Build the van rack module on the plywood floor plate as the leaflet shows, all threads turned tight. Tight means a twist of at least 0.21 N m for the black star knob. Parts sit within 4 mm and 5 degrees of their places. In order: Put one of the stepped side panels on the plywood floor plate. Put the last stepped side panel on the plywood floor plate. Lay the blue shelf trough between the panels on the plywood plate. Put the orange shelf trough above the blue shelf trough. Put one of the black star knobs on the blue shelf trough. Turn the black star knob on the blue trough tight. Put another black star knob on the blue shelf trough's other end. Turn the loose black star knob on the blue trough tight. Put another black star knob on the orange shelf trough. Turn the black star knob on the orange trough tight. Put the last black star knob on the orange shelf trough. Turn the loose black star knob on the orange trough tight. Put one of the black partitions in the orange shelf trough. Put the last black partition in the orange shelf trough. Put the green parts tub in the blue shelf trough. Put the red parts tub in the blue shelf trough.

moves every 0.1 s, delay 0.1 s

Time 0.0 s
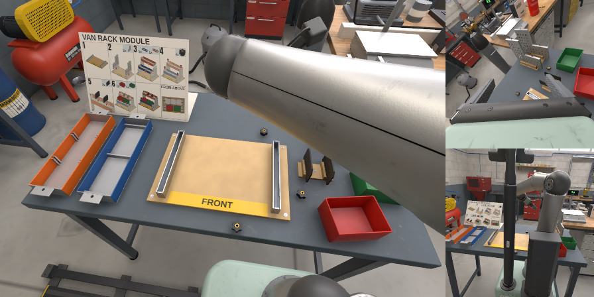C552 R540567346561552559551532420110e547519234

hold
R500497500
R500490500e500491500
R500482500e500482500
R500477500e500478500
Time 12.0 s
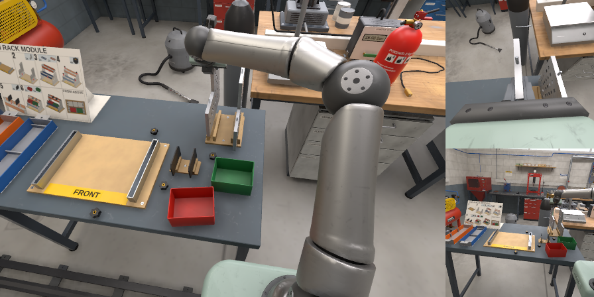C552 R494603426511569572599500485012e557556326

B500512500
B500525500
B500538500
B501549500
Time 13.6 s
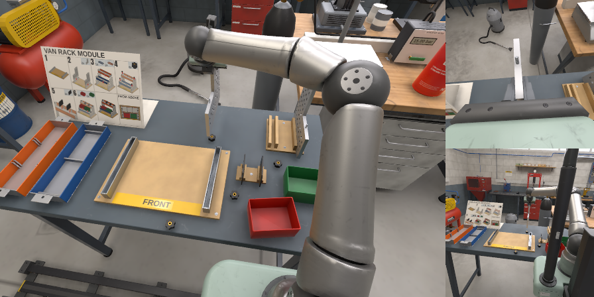C552 R494603426511569572599500485012e557556326

hold
hold
hold
R494498494
R487498487
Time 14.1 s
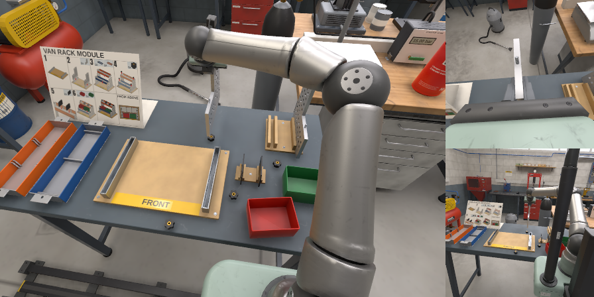C552 R494603426511569572599500485012e557556326

R477497478
R470496471e486492496
R465495466e483492496
R463495464e481491495
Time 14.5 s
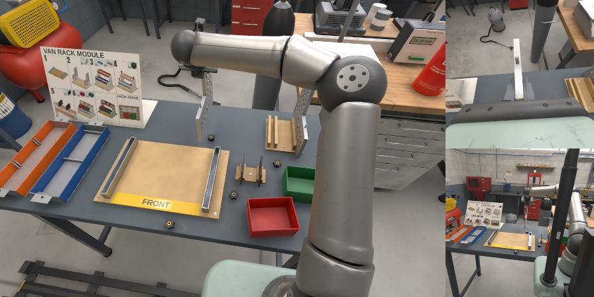C552 R484603417511569572599500485012e553553325

R462496464e478492495
R462496464e477493496
R462495464e476494496
R463495464e474495495
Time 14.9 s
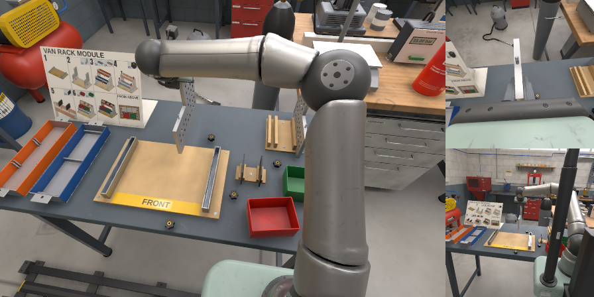C552 R468601401511569572599500485012e544550323

R462496463e473497495
R462495463e472498495
R462495464
R463496465
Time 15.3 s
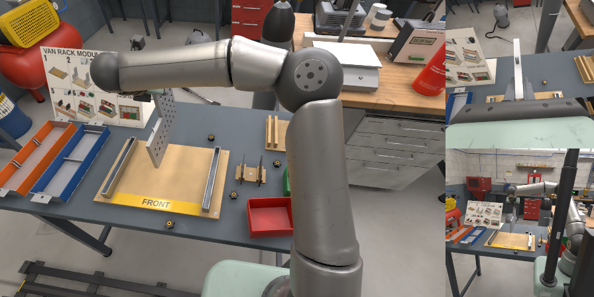C552 R451599385511569572599500485012e532548321

R464497469
R467498475e471506497
R474499484
R482500491
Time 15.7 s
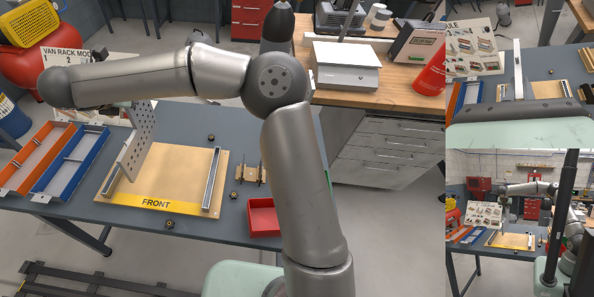C552 R435598372512569572599500484012e518549319

R491500496
R497500499
hold
R500499500
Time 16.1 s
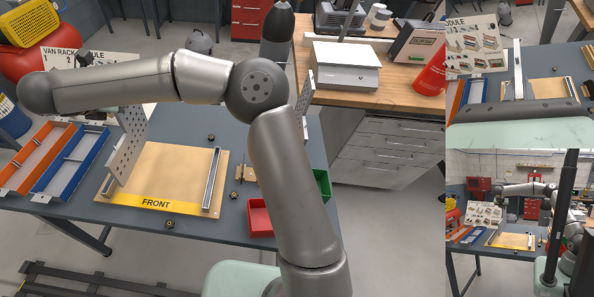C552 R430599370511569572599500485012e513551318

hold
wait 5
R501498499
hold
hold
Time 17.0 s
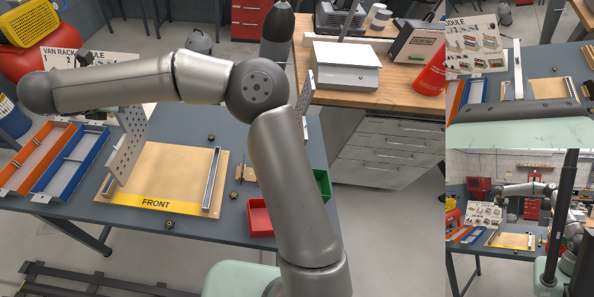C552 R430598370511569572599500485012e513551318

hold
R493501501
R486502502
R477503503
R470503503e471518500
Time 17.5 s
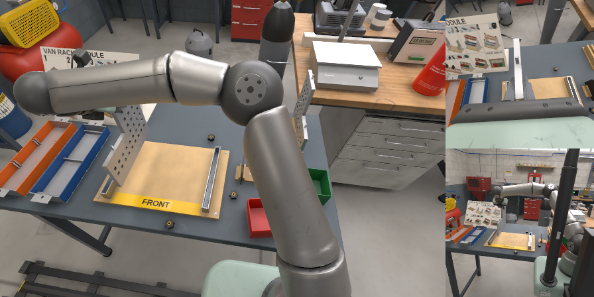C552 R427599370511569572599500485012e510552318

R467505504e468521499
R468507504e469520497
R476509503
R484514502
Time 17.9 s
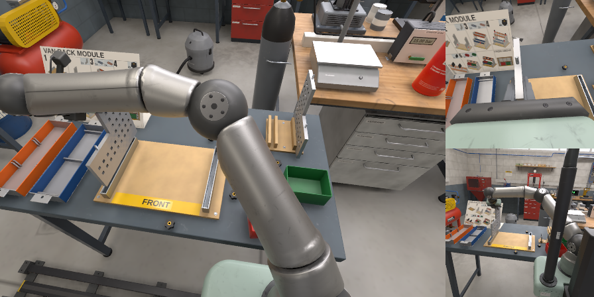C552 R414602372511569572599500484012e497561318

R492517501
R497520500
R500522499
R501522499
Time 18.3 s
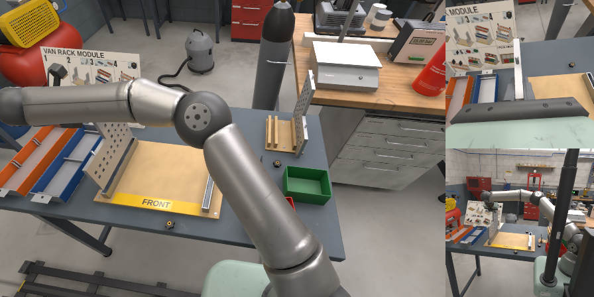C552 R409610373511568572599500485012e492565318

R500519500
R500516500e500509505
R500511499
R501506499
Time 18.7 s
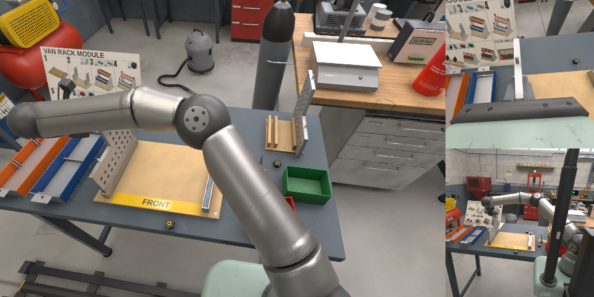C552 R409619373511568572599500485012e492569320

R500502499
R500501500
R500501500
hold
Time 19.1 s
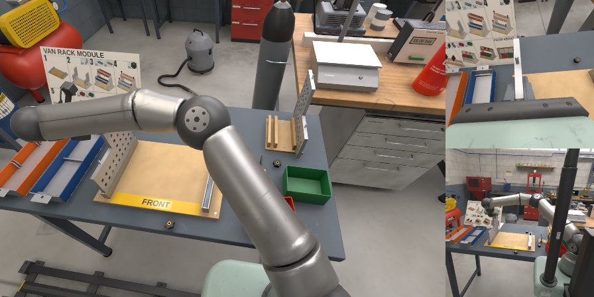C552 R409620373511568572599500485012e492569320

R500502500500500500536
hold
hold
hold
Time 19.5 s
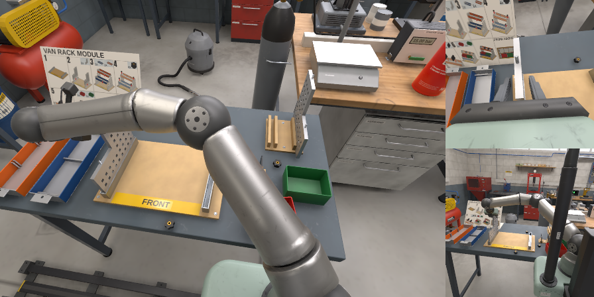C552 R409621373511569572599500485048e492569321

R500499499
R500495496
R499490491
R497484484
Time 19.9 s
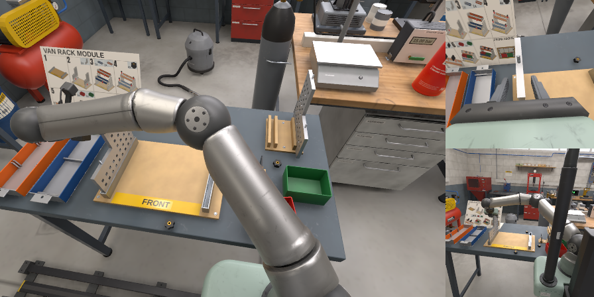C552 R409620372511568572599500485048e492569320

R496480479
R497477476
R497478476e498490491
R497482481
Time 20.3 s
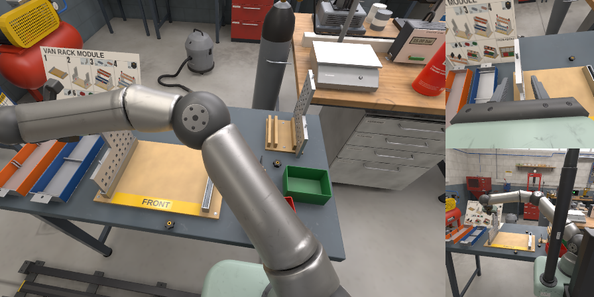C552 R408612364511568572599500485048e491564316

R498489488
R499494494
hold
hold
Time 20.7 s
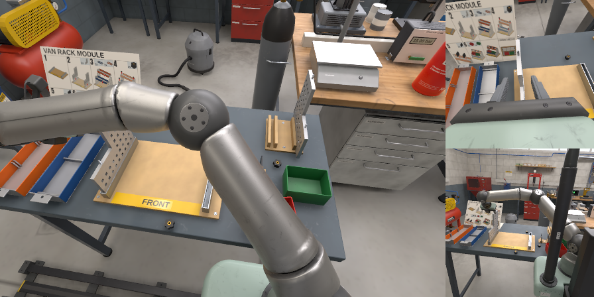C552 R407606358511568572599500485048e491561314

hold
hold
hold
hold
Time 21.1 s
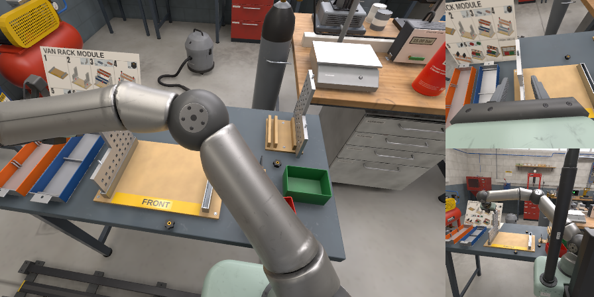C552 R407606358511568572599500485048e491561314

B500499500
B500491500
B500478500
B500464500
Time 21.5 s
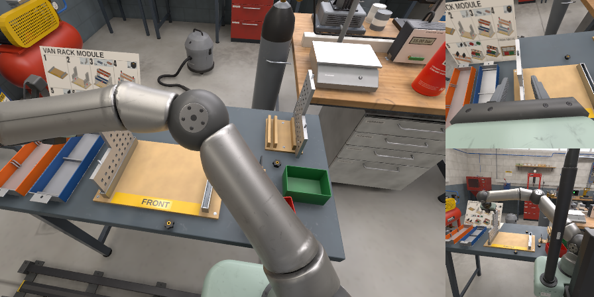C552 R407606358511568572599500485048e491561314

B500452500
B500445500
B500443500
B500445500
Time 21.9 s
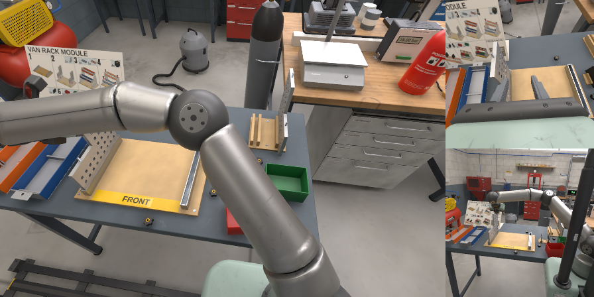C552 R407606358511568572599500485048e490561314

B500452500
B500464500
B500478500
B500492500
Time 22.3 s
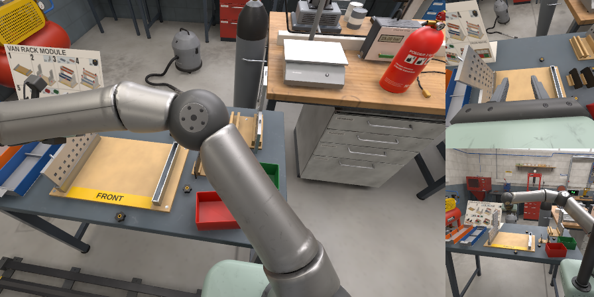C552 R407606358511568572599500485048e490561314

hold
hold
hold
hold
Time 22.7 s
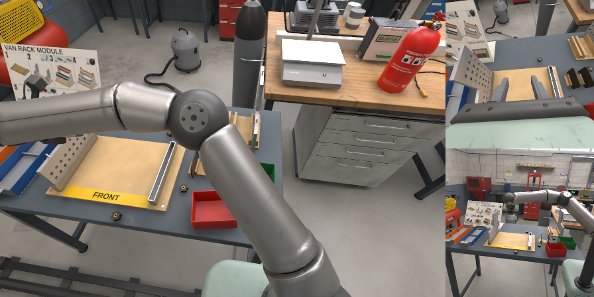C552 R407606358511568572599500485048e491561314

hold
R508500503
R517499506
R529499510
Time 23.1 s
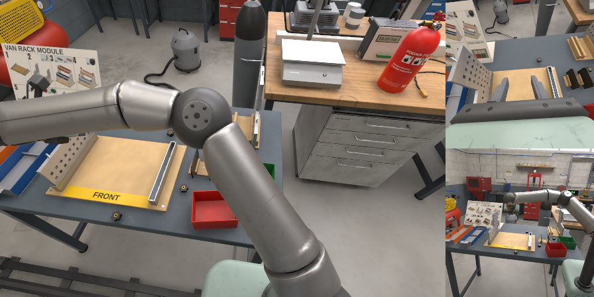C552 R409606359511568572599500485048e492561314

R538499513e537485511
R545499516e543484511
R548499517e545483508
R549498517e546483505
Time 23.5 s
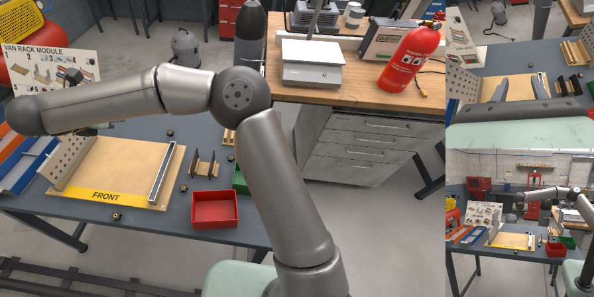C552 R426605365511568572599500485048e507554318

R549498517e545485502
R549499517e544486499
R548499517e543487496
R548499517e543488494
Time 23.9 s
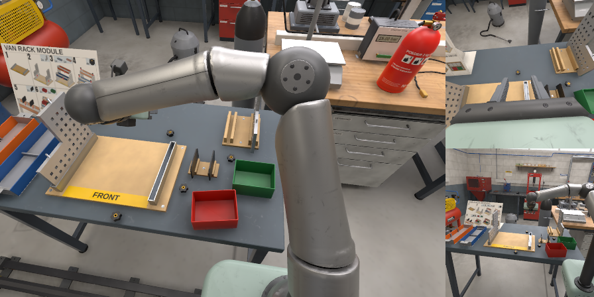C552 R448605372511568572599500485048e527547319

R549499517e542490493
R549499517e541491491
R549499517e540493489
R548499517e539494487
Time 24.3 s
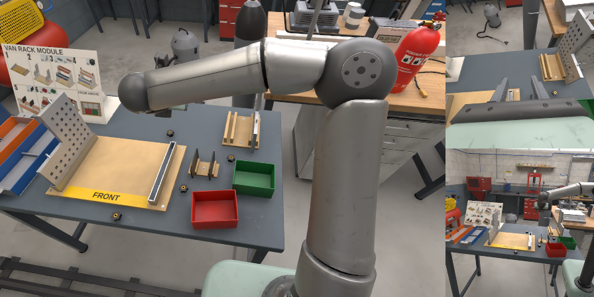C552 R469605379511568572599500485048e546543316

R548498517e537496487
R549499517e537498487
R549499518e536499486
R549499518e534501486
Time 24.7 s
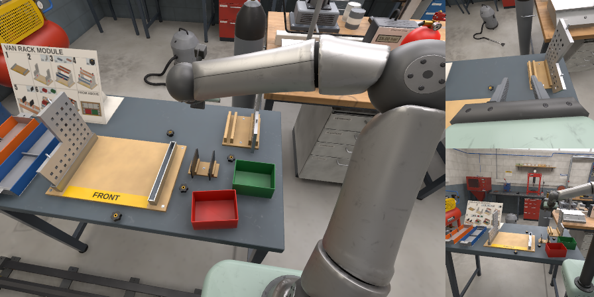C552 R491604387511569572599500485048e563541310

R548499517e533503486
R548499517e532504486
R548499517e530505486
R548499517e529507487
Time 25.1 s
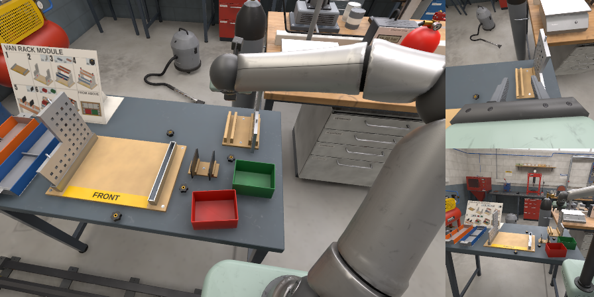C552 R513603394511569572599500485048e577542303

R545500517e526508489
R538505517e520509495
R528509517e514510501
R516511515
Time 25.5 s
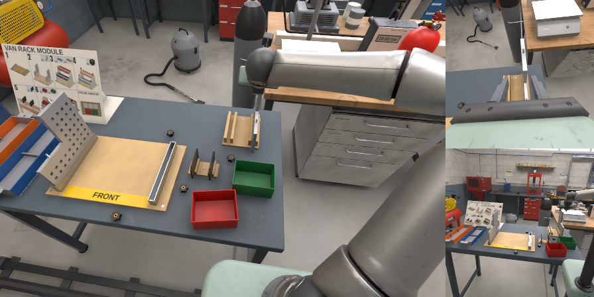C552 R531605401511569572599500485048e589545299

R507510511
R502507506
hold
R500501500
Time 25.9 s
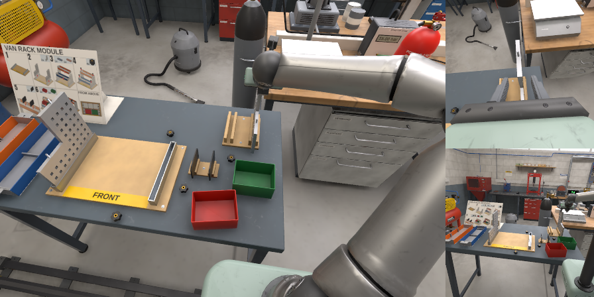C552 R534608405511569572599500485048e591548301

hold
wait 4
R499500500
hold
R499500501
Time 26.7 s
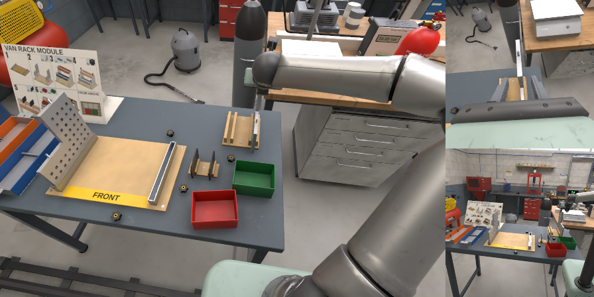C552 R534609405511568572599500485048e590548301

hold
hold
R501505505
R502511512
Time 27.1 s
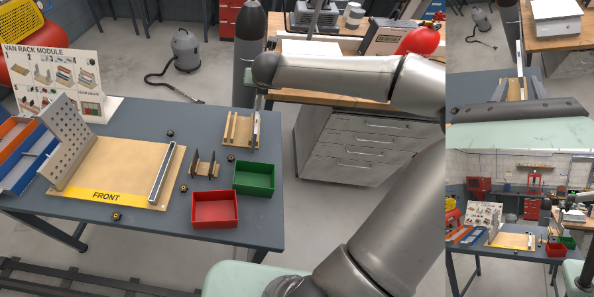C552 R534609406511568572599500485048e590549302

R503516518
R504518520e501517517
R504519519
R503517517
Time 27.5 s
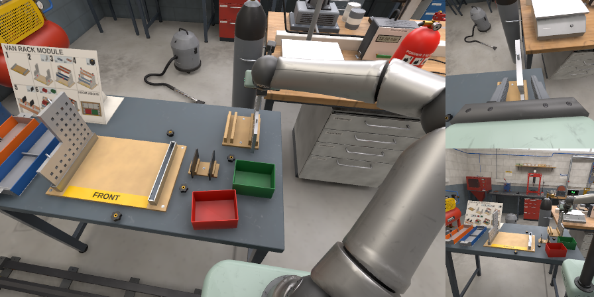C552 R535616414511569572599500485048e590553308

R502513513
R501509509
R501505505
hold
